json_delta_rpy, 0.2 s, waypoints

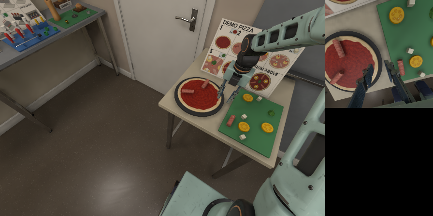R 522 173 98, 0 1 -100, -3 -100 -1, 38. Base. Camera -22 174 673, 46 31 -83, 56 -83 0

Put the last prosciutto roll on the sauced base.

{"arm": {"position": {"x": -33.2, "y": -46.5, "z": -11.3}, "rotation": {"roll": -0.3, "pitch": 0.4, "yaw": -0.6}}}
